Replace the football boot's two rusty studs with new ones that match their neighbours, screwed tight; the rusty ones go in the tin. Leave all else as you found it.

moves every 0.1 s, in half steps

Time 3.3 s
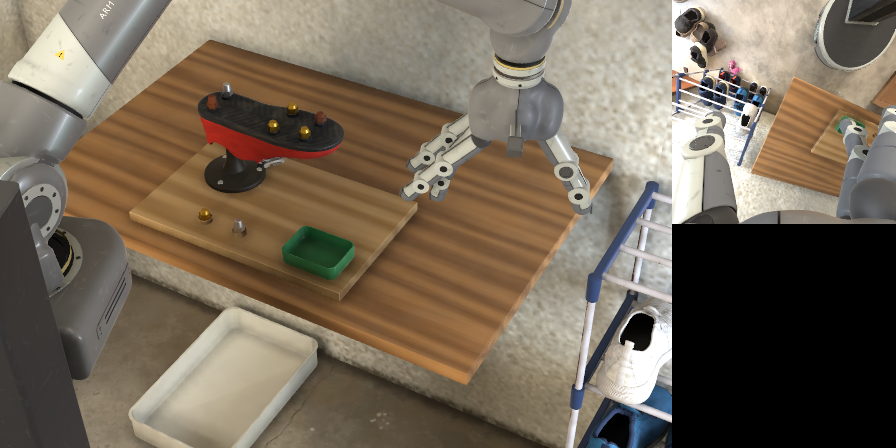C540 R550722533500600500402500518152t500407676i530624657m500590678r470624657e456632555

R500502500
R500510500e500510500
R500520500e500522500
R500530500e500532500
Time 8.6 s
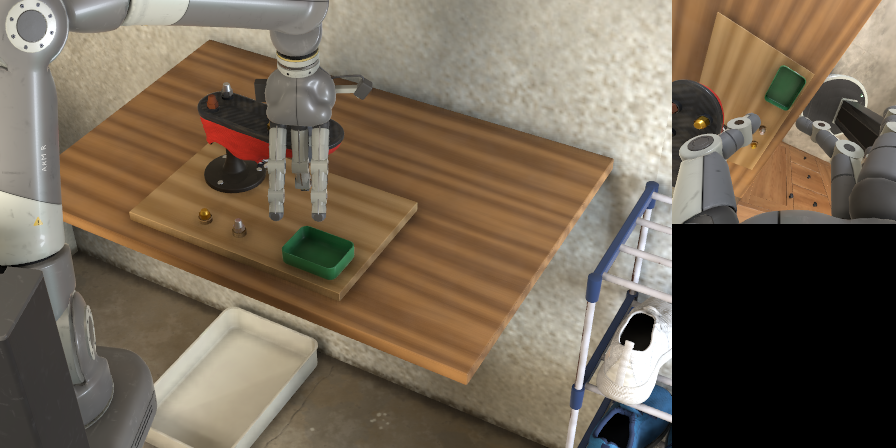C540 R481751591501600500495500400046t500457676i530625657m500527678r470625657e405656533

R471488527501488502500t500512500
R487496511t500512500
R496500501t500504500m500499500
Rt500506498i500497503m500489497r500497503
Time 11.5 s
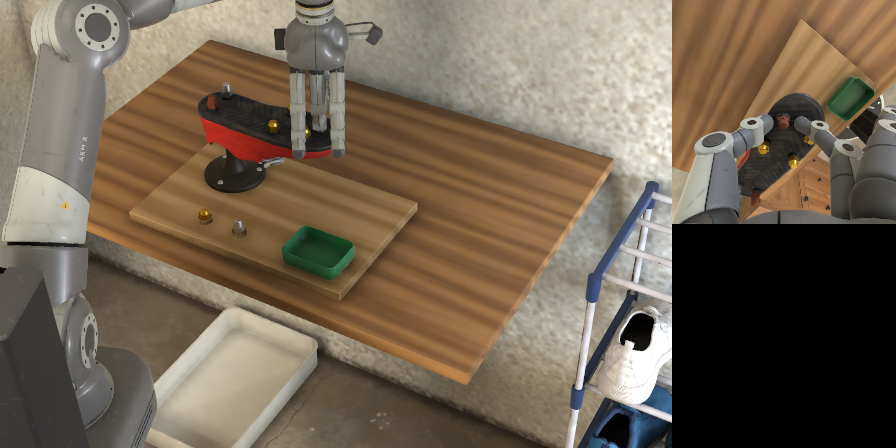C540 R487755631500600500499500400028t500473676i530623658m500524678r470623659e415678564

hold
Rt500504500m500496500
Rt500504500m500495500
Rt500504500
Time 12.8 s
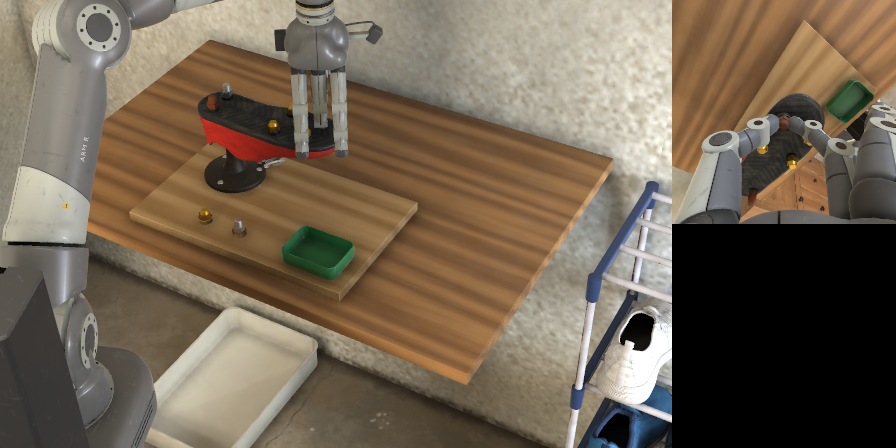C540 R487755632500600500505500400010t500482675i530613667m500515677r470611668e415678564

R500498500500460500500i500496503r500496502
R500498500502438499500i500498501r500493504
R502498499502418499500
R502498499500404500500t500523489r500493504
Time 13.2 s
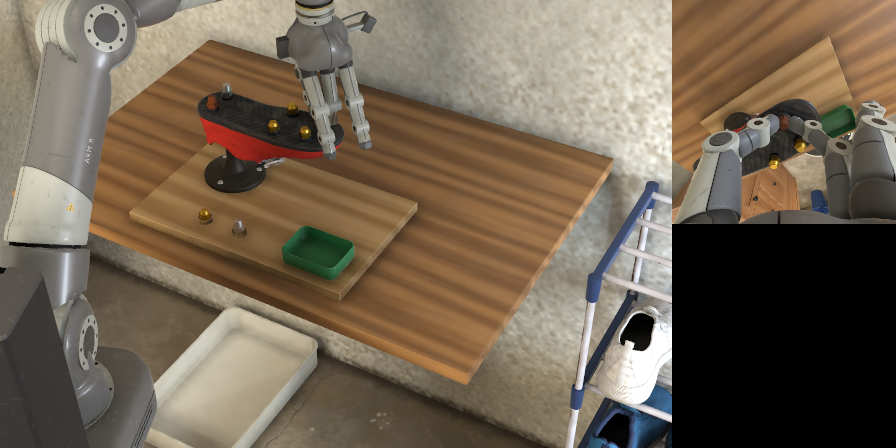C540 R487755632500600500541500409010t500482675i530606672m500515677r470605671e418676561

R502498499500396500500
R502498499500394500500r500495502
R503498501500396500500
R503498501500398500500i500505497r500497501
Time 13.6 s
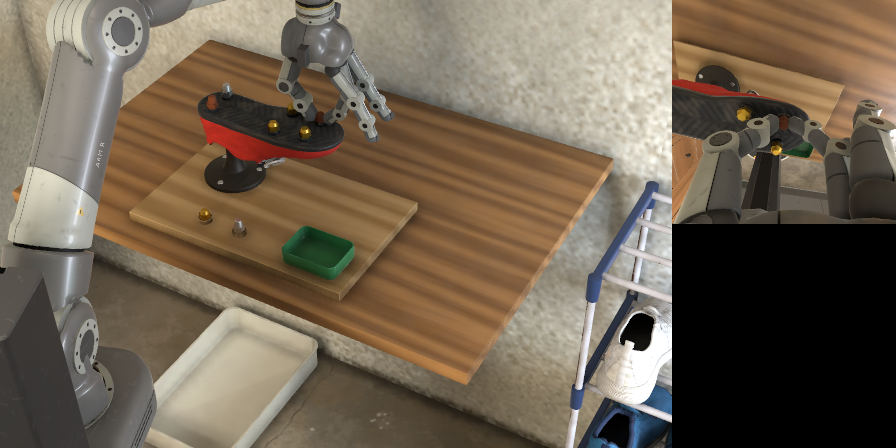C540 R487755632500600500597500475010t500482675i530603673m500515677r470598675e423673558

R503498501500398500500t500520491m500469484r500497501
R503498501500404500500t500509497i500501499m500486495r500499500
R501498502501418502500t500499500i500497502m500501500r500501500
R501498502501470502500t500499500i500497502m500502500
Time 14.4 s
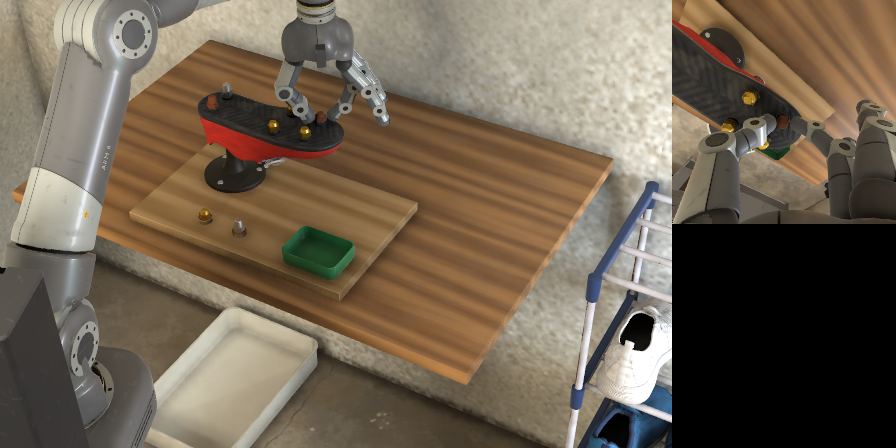C540 R487755632500600500600500500020t500477675i530603673m500520677r470599675e425673556

R499502498500604500500
R499500498500606500500i500502499m500501500r500504498
R500500500500606500500t500498501i500513490m500501501r500519487
R498500501500606500500t500502501i500518486m500497501r500523484
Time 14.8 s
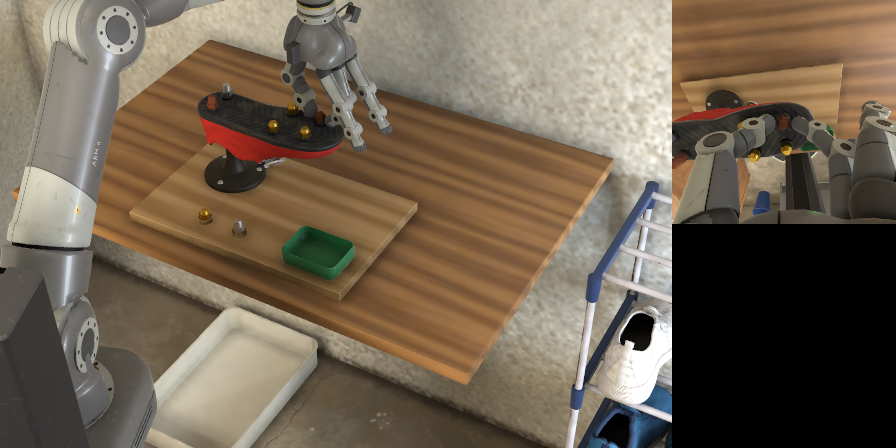C540 R487755632500600500569500427022t500476675i530610669m500521677r470607670e420675560

R497500499500606500500i500515488
R499500498500598500500t500503501m500495500
R500500500500580500500t500504501
R500502500498534501500t500504500
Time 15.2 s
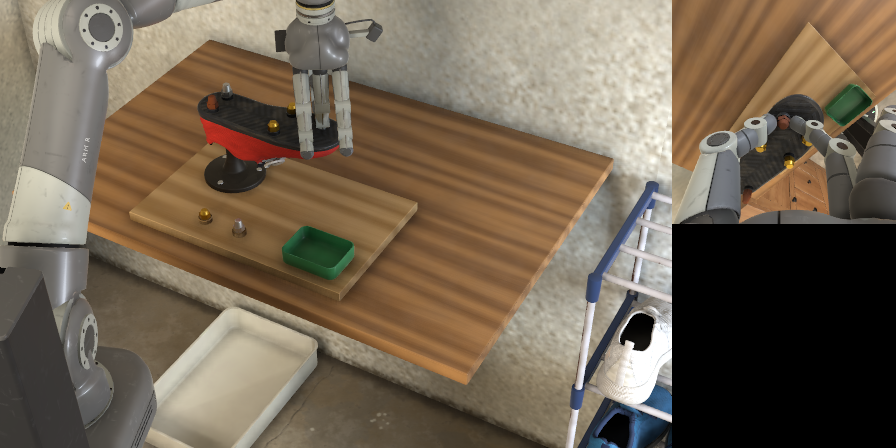C540 R487755631500600500502500400016t500478676i530624658m500517678r470624657e416677564

R498500501500474500500t500502499m500496498r500499500
R502500499500428500500t500506497i500497503m500488495r500496503
R502498499500404500500t500510496i500492506m500482493r500493506
R501498502500394500500t500510496i500491508m500483493r500492506
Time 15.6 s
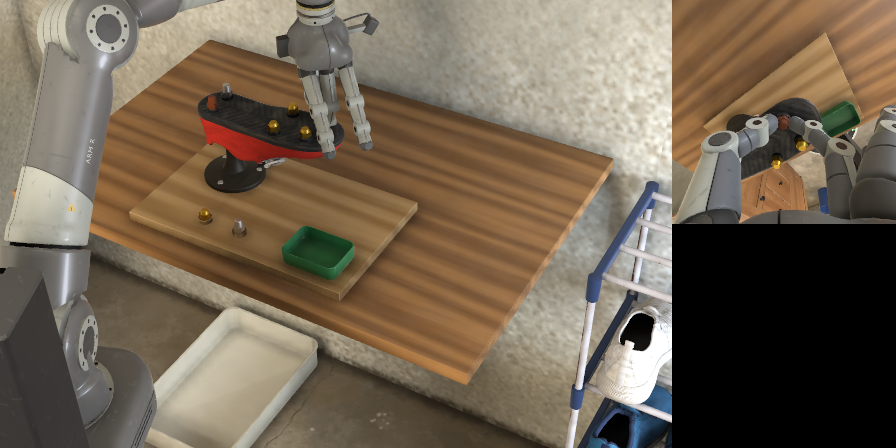C540 R487755631500600500545500411012t500480675i530621660m500515677r470621660e419676561

R501498502500392500500t500511495i500492506m500482492r500492506
R501498502502394499500t500509496i500492506m500484493r500492506
R501498502502396499500i500492505r500492505
R501498502500396500500t500510496i500492505m500482492r500492505
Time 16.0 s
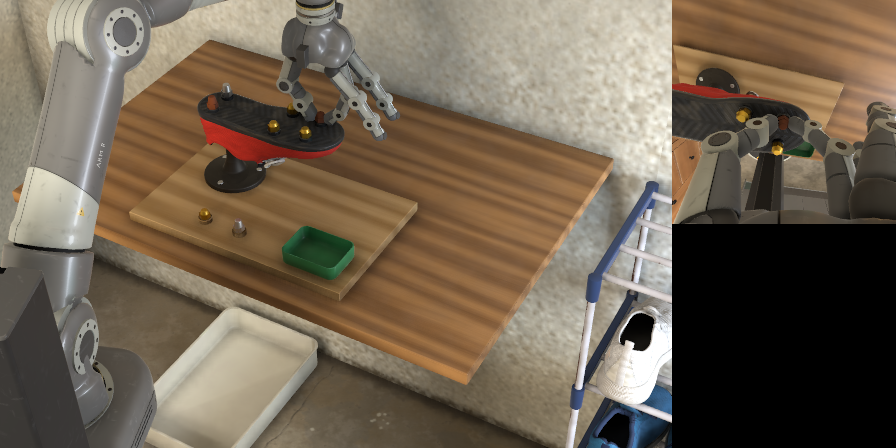C540 R487755632500600500596500472011t500480675i530610668m500515677r470611668e423673557

R501498502500398500500t500512495i500492505m500480491r500492505
R501498502500404500500t500507498i500498502m500489496r500498502
R501498502500418500500t500501500i500504498m500499500r500504498
R501498502500456500500t500499500i500505497m500502500
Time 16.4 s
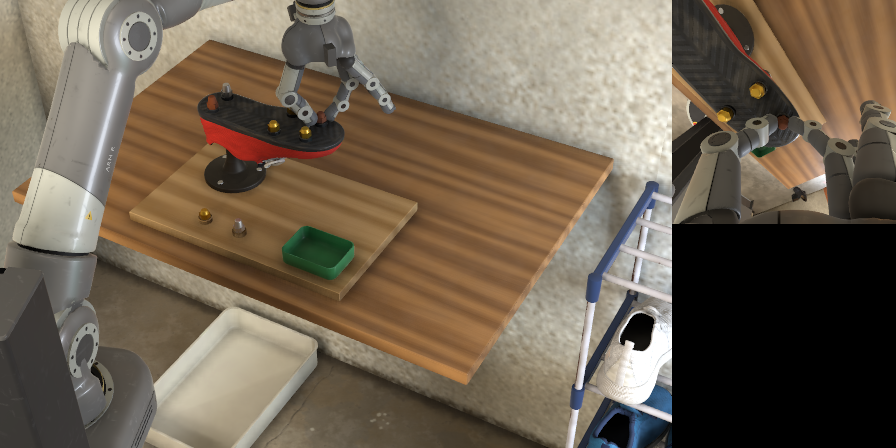C540 R487755632500600500590500543012t500479676i530607671m500515677r470606671e427672554

R500498500500514500500t500498500m500503500
R500500500501562502500t500497499m500504499
R500502500501590502500m500503500r500501499
R499500498500600500500
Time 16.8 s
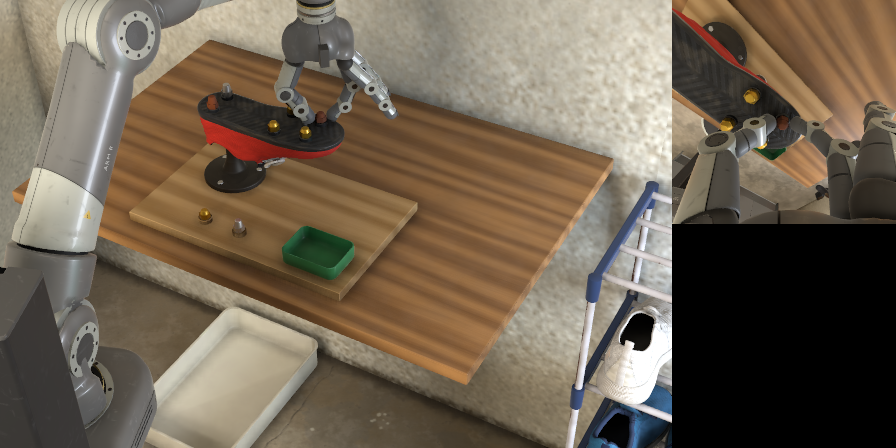C540 R487755632500600500600500508019t500476675i530610669m500519677r470610669e426673556

R499500498500602500500
R499500498500604500500i500503497m500503500r500504497
R499502498500606500500t500500501i500509493r500509494
R497500499500608500500t500503501i500515488m500497501r500514489
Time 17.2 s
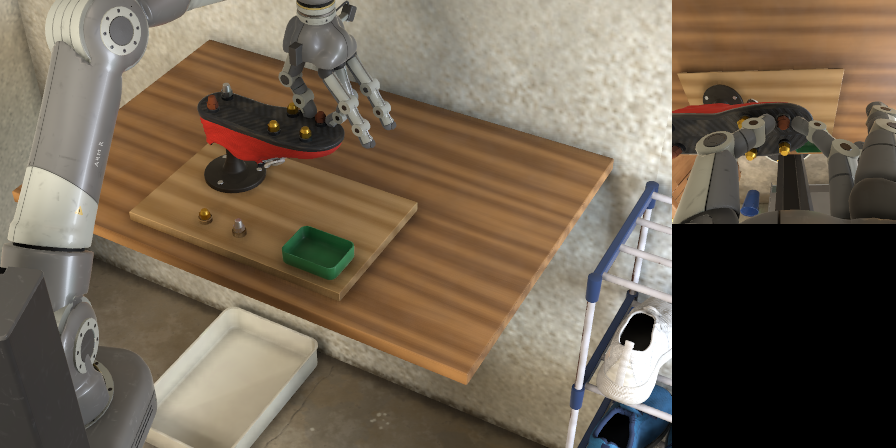C540 R487755632500600500575500434022t500476675i530613666m500521677r470614665e421674559

R497500499500608500500m500497501
R500500500498602501500t500504500m500496500
R500500500498586501500t500505500i500502498m500497500e476518523
R500500500500556500500t500505498i500498501m500491496r500499501
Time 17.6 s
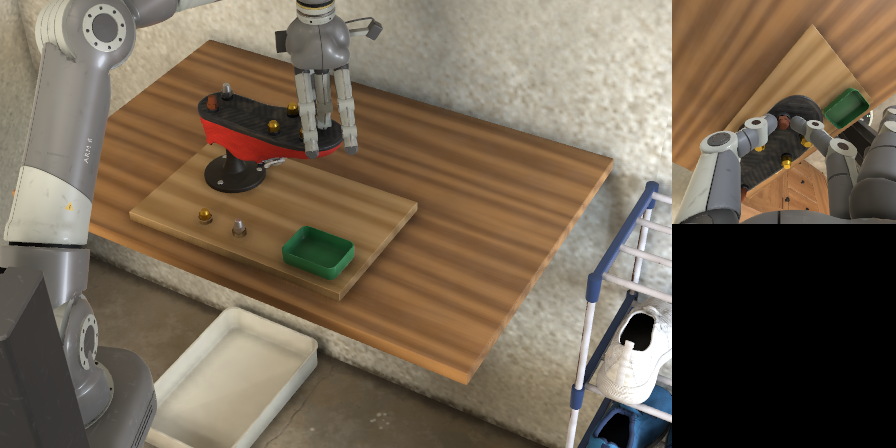C540 R487755631500600500508500400016t500479676i530625657m500518678r470624657e416677563

R500500500500498500500t500512495i500494505m500479491r500494505
R502500499500446500500t500516493i500493506m500473487r500493506
R502498499500412500500t500515494i500492506m500476489r500492506
R500498500500396500500t500513495i500492506m500478491r500492506
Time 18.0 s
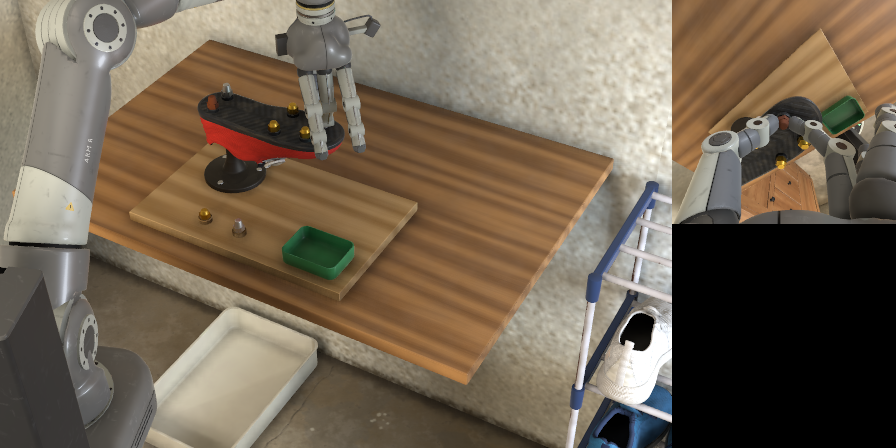C540 R487755631500600500537500407011t500481675i530617663m500515677r470618663e418676562

R501498502500392500500i500492506m500479491r500492506
R501498502502392499500i500492505m500480491r500492505
R501498502502394499500t500512495i500492505m500480491r500492505
R501498502500396500500i500492505m500481492r500492505
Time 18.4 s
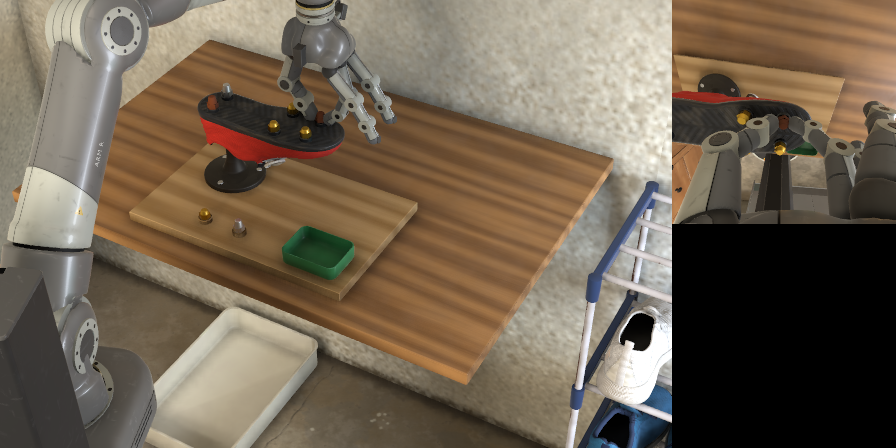C540 R487755632500600500594500465011t500481675i530607670m500515677r470608669e423673558

R501498502500398500500i500492505r500492505
R501498502501400502500t500509497i500495503m500486495r500495503
R501498502501412502500t500503499i500501499m500495498r500501499
R501498502500430500500t500499500i500505497m500501500r500505497
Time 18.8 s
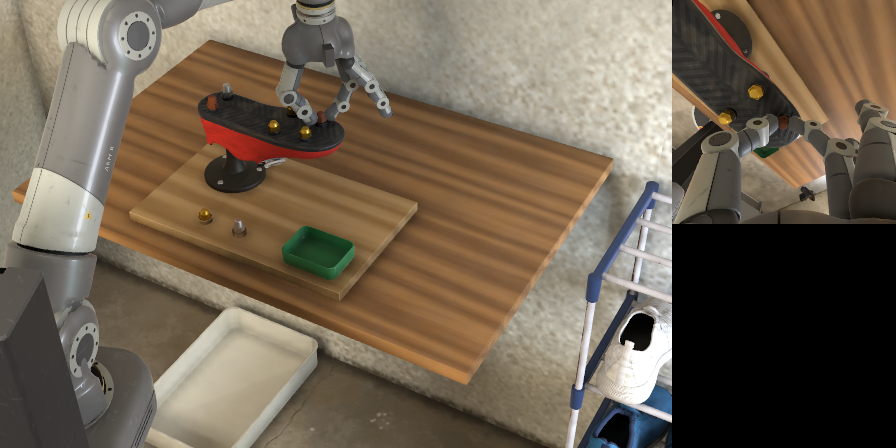C540 R487755632500600500593500538012t500480675i530601674m500515677r470601673e427672555

R499498503500462500500t500498500m500502500
R499500503500488500500t500498500m500503500
Rt500497500m500503500
hold
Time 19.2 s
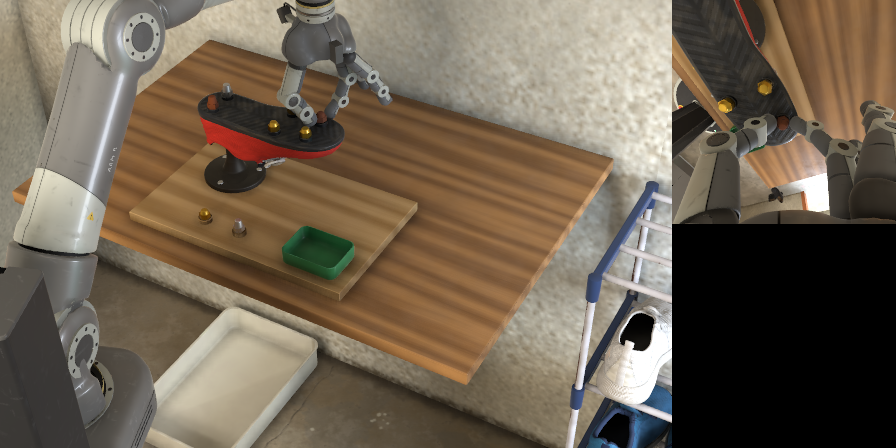C540 R487755632500600500584500554019t500477676i530605671m500519678r470606671e428672554

Ri500503498m500503500r500503498
R501500497500506500500i500511493m500503500r500510493
R501500497500530500500t500499500i500514490r500514491
R502498499500558500500i500513490r500512491
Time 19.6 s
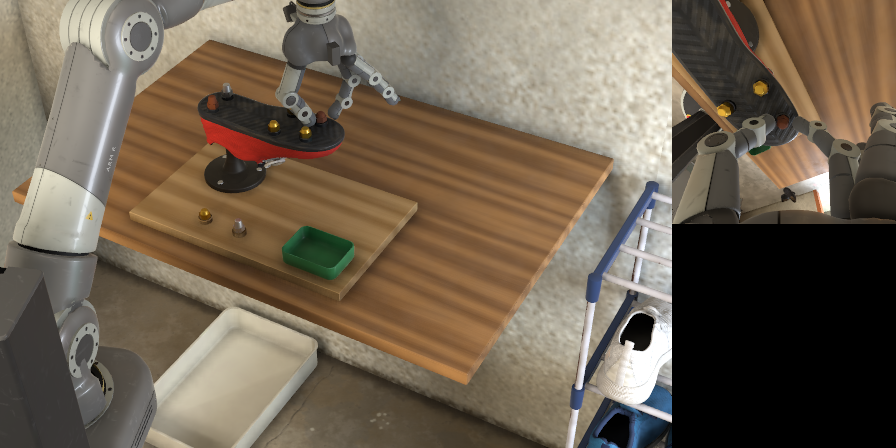C540 R487755632500600500592500539023t500476676i530617663m500522678r470618663e427672554

R500500500500580500500t500499500i500509493m500501500r500509493
R500500500500596500500
R499500498500602500500i500502498r500503497
R499500498500604500500i500501499r500501499
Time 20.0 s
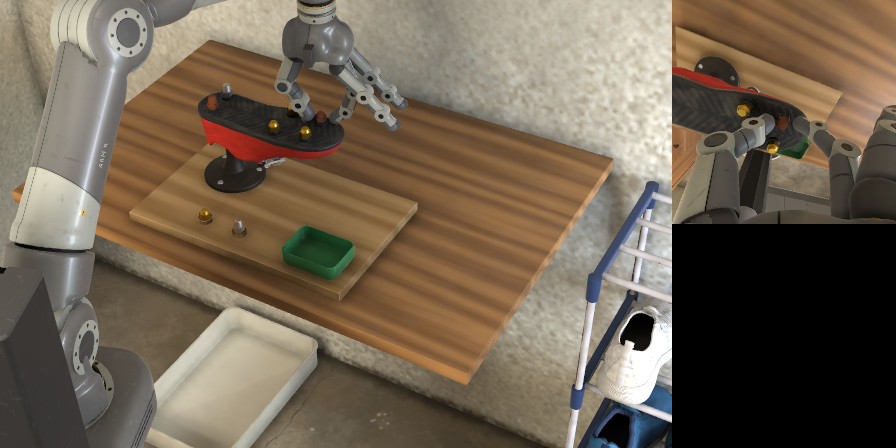C540 R487755632500600500594500467025t500475676i530623659m500523678r470623658e424673557

R500500500500604500500
R500500500500606500500t500502500m500498500r500501499
R497500499500606500500t500505500m500496500
R497500499500606500500
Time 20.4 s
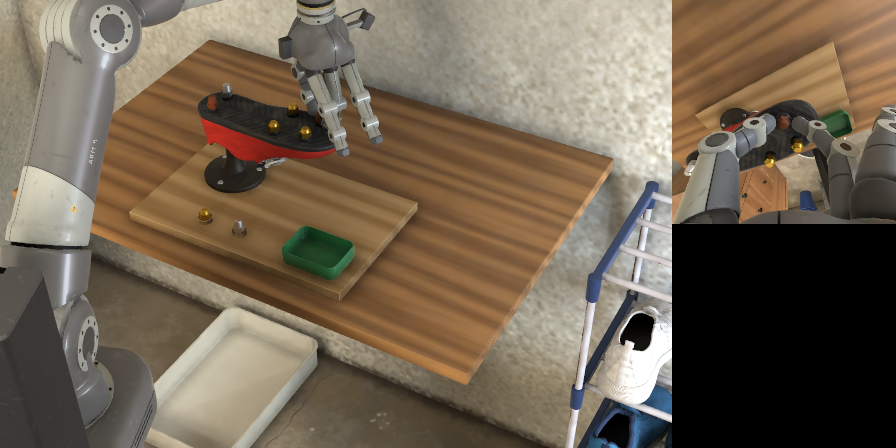C540 R487755631500600500540500408020t500477676i530623659m500520678r470624657e419675561

R500500500500594500500t500505500m500496500
R500500500500574500500t500501500m500499500
R500500500500522500500t500508497i500500499m500487495r500497503
R500500500499464498500t500516493i500496503m500475488r500493506
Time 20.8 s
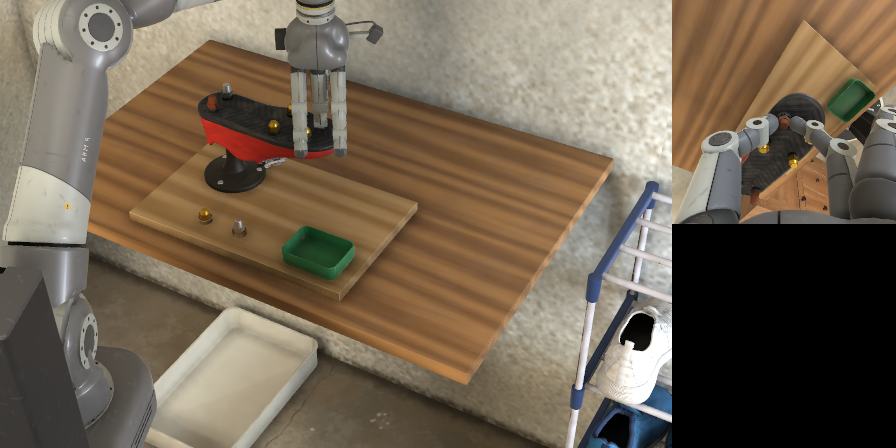C540 R487755632500600500506500400013t500481675i530620661m500517677r470623658e416677563

R502500499499422498500t500520491i500493506m500470485r500493506
R502498499500400500500t500517492i500494505m500473487r500492506
R502498499500392500500t500518492i500495504m500473487r500492506
R502498499500392500500t500517493i500495503m500474488r500492506
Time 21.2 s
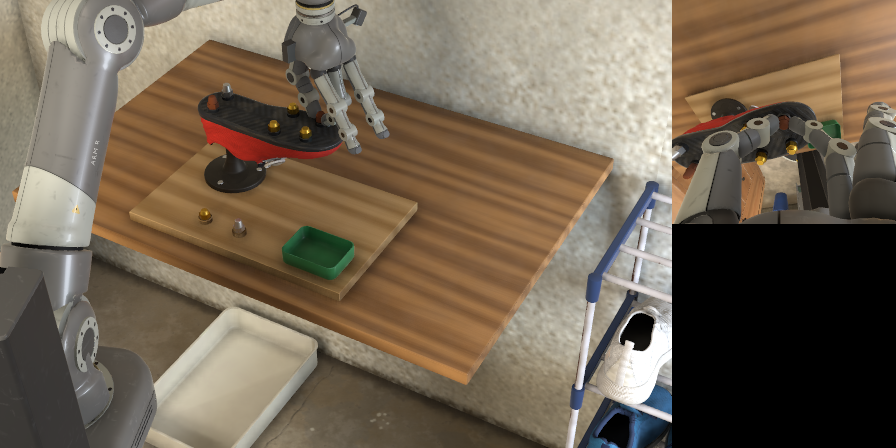C540 R487755632500600500574500432010t500482675i530612668m500516676r470613666e420674560

R503498501500394500500i500496503r500492505
R503498501500396500500m500475489r500492505
R503498501500396500500t500516493i500501499r500492505
R503498501500398500500t500516494m500477490r500492504
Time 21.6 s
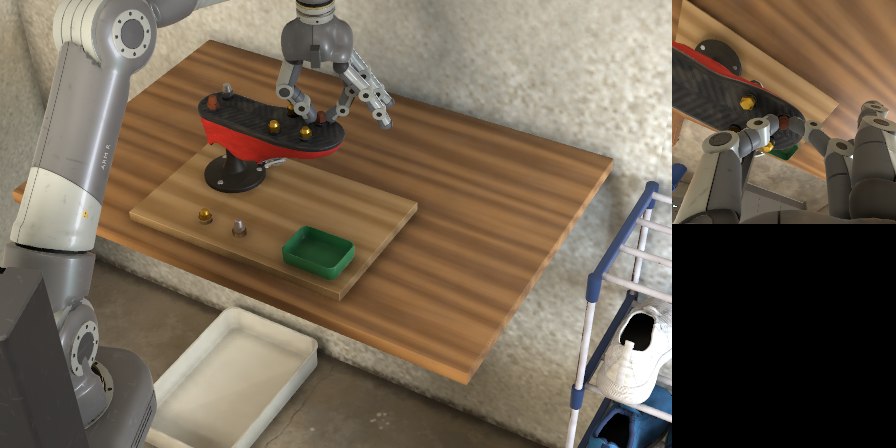C540 R487755632500600500600500506011t500482675i530606671m500515677r470604672e425673556

R503498501500408500500t500508497m500489495r500499501
R501498502500422500500t500500499i500502499m500501500r500505497
R501498502500466500500t500499500m500502500
R503500501500526500500t500498500m500503500
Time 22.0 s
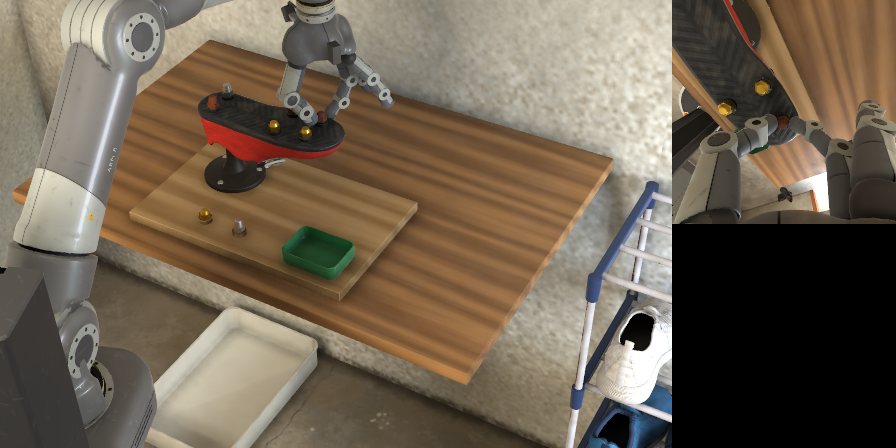C540 R487755632500600500590500544015t500479675i530605672m500517677r470606670e428672554

R500500500500570500500t500498500m500503500
R500500500500592500500
R500500500500600500500t500499499
R500500500500602500500i500501499
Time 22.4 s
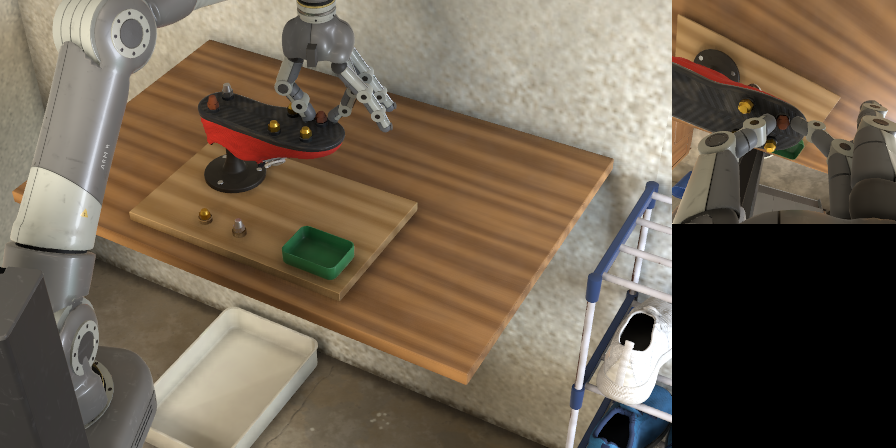C540 R488755632500600500597500475020t500477675i530606672m500520677r470607670e425673557

R499502498500604500500
R497502499500606500500i500504498m500501500r500502499
R497500499500608500500t500502501i500521484m500497501r500518487
R500500500500608500500
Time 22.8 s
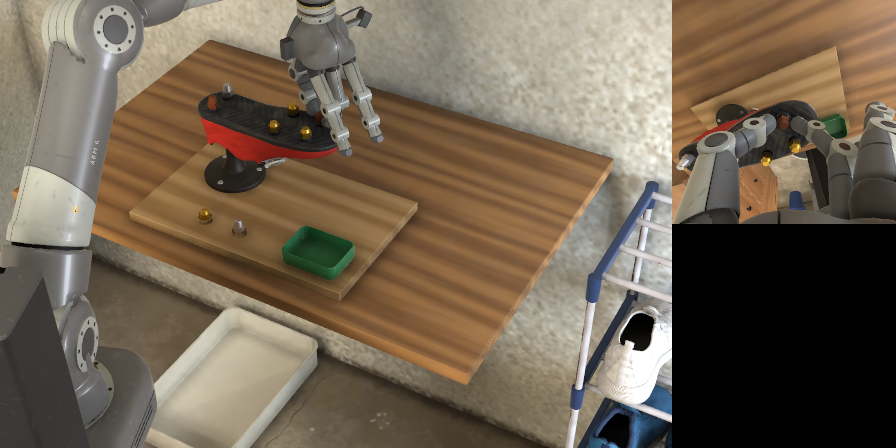C540 R487755631500600500556500417020t500477675i530611668m500520677r470613667e420675560

R500500500500600500500t500503501m500496501
R498500501500584500500t500501500m500501500e475514519
R497500499500544500500t500507498i500500499m500487495r500499501
R500500500499486498500t500515494i500495504m500475488r500495504
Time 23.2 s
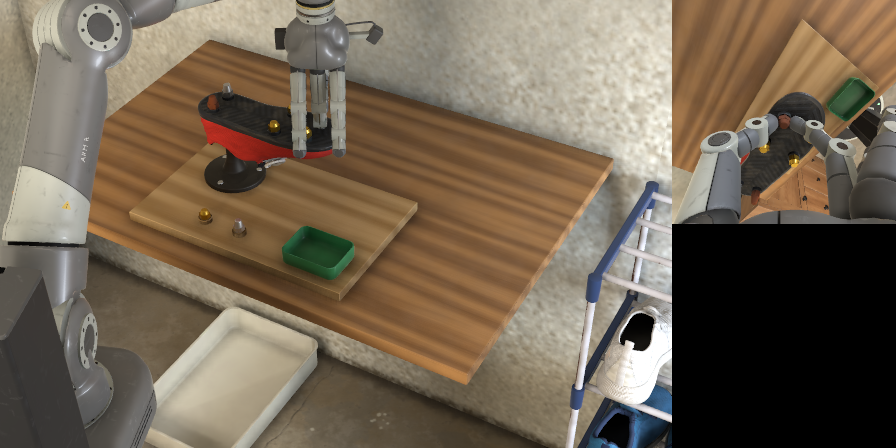C540 R487755631500600500503500400013t500480675i530623658m500516678r470624658e416677564

R502498499500438500500t500519492i500493506m500469485r500492507
R503498501500408500500t500517493i500492506m500473487r500492506
R503498501500394500500t500515494i500492506m500475489r500492506
R503498501500390500500t500513495i500492506m500477490r500492506
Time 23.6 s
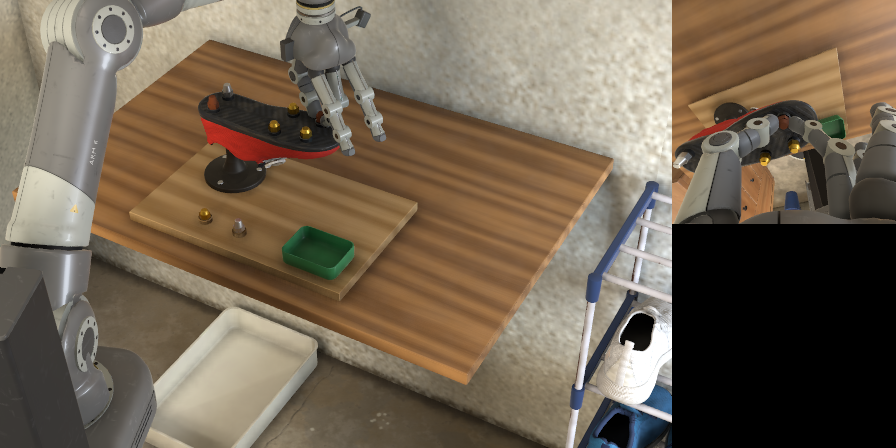C540 R487755631500600500559500419011t500481675i530615665m500515677r470615665e420675561

R503498501502392499500t500512495i500492505m500479491r500492505
R501498502502396499500i500492505m500480491r500492505
R501498504500396500500t500511496i500492505m500482492r500494504
R501498504500396500500t500510496i500492505r500493504
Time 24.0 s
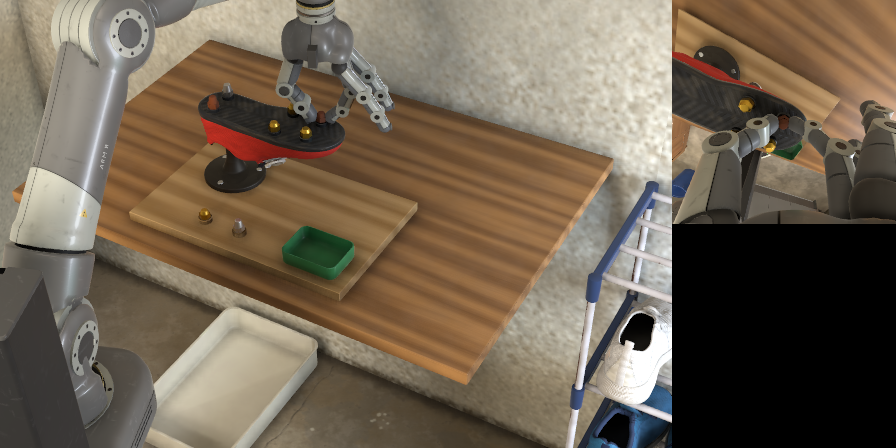C540 R487755632500600500600500498011t500481675i530604672m500515677r470605672e424673557

R501498504500402500500t500507498i500496502m500488496r500496502
R501498502500416500500t500502499i500503498m500497499r500501499
R501498502501446502500t500499500i500506497m500501500r500505497
R501500502500502500500t500498500i500505497m500503500
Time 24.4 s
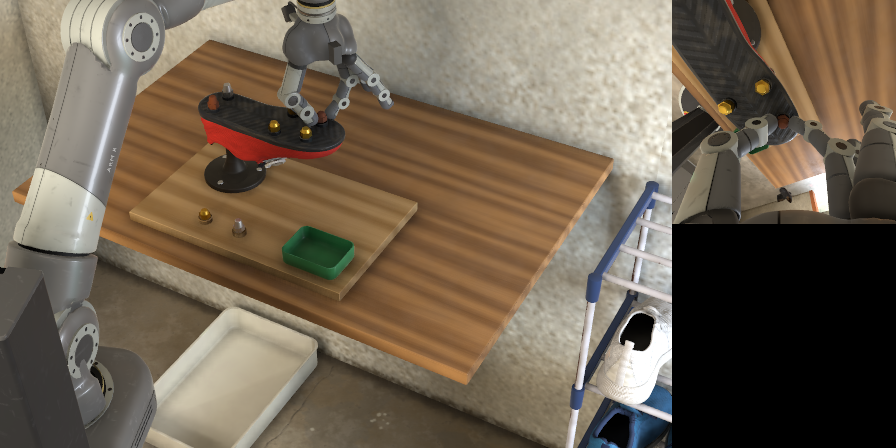C540 R488755632500600500588500547015t500478676i530606671m500516678r470605672e428672554

R501500502500554500500t500498500m500504500
R498500501500584500500t500497499m500504500
R499500498500600500500
R499500498500604500500t500499500i500502499m500503500r500503498
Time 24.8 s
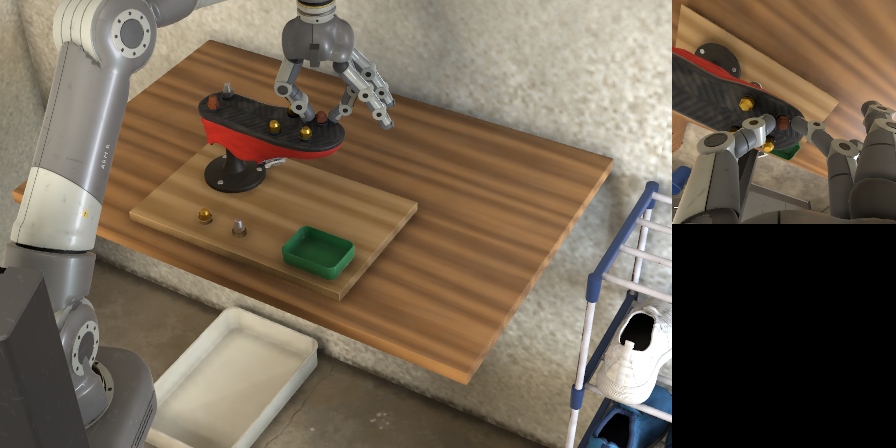C540 R487755632500600500598500483021t500476675i530607670m500520678r470606671e425673556

R499500498500602500500i500510493r500510493
R500502500500604500500t500499500i500513491m500502500r500514490
R500500500500606500500t500503500i500515488m500496500r500515488
R497500499500608500500t500504500i500510492
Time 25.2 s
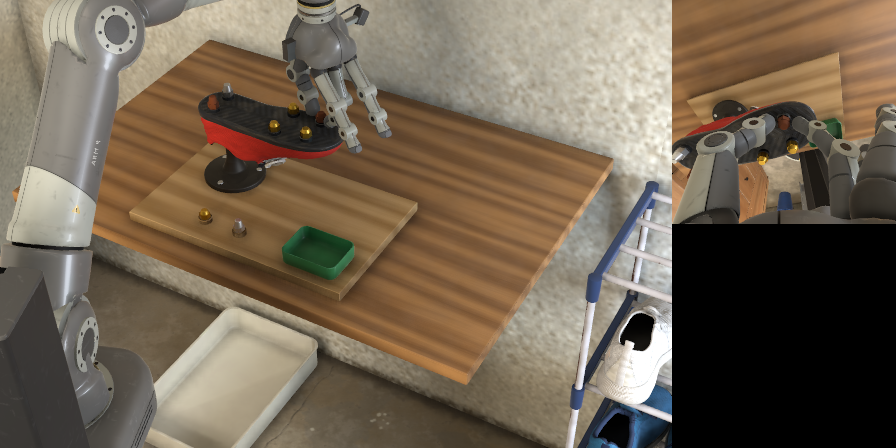C540 R487755632500600500555500416021t500477675i530621660m500520678r470621660e421675560

R497500499500606500500
R500500500500590500500t500504500m500496500
R500500500500566500500t500499500m500499499
R500500500500510500500t500508497i500496503m500485494r500497503
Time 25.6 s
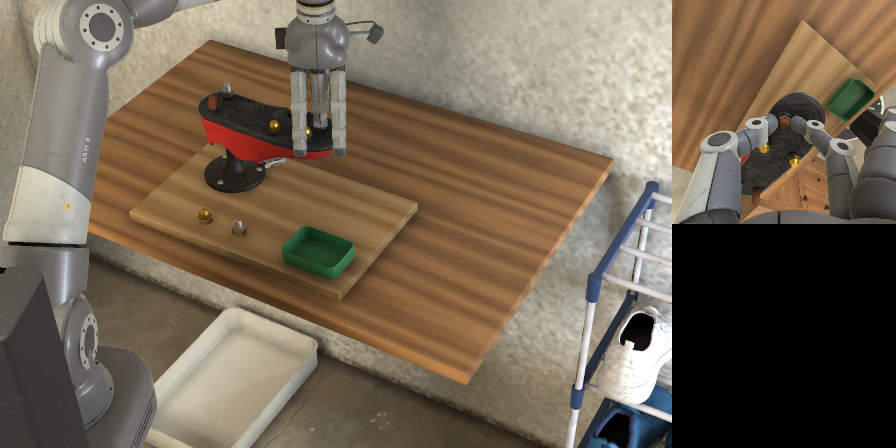C540 R487755631500600500500500400016t500479675i530625657m500518678r470624657e416677563

R500500500500454500500t500516493i500493506m500473487r500495505
R502500499500416500500t500520491i500493506m500468484r500493506
R503498501499398498500t500518492i500492506m500470485r500492506
R503498501500392500500i500492506m500471486r500492506
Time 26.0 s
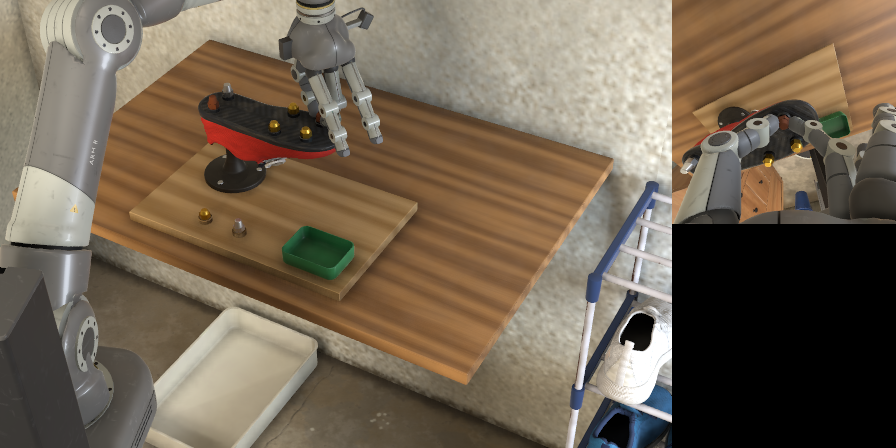C540 R487755631500600500561500421011t500482674i530615664m500515677r470616664e420675560

R501498502500392500500t500517493i500492506m500472487r500492506
R501498502500394500500i500492505m500473487r500492505
R501498502500396500500t500516494i500492505m500474488r500492505
R501498504500398500500i500492505r500492505
